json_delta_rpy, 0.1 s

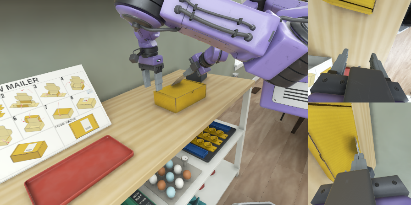R 526 -32 153, 82 -5 -58, 58 -3 82, 0. L 507 217 173, 0 -1 -100, -100 2 0, 59. Base. Camera -9 668 423, 68 -59 -43, -69 -72 -10

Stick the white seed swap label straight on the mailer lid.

{"right": {"position": {"x": -3.7, "y": 0.4, "z": -6.1}}}
